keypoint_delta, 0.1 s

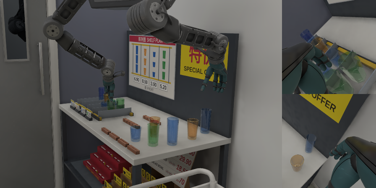R 296 249 1319, -24 97 3, 65 14 74, 96, tips 15 -12 123, 21 106 124, 4 106 125, -13 107 122. L -171 409 1822, 3 100 0, 14 0 -99, 63, tips 15 -8 124, 24 -86 126, 7 -86 125, -10 -40 66. Base. Camera 519, 0 20 98, 100 -1 0

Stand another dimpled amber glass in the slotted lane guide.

R500500500 L521479468492500495509499506t500502500i500498500m500498500r500500500 B500500500
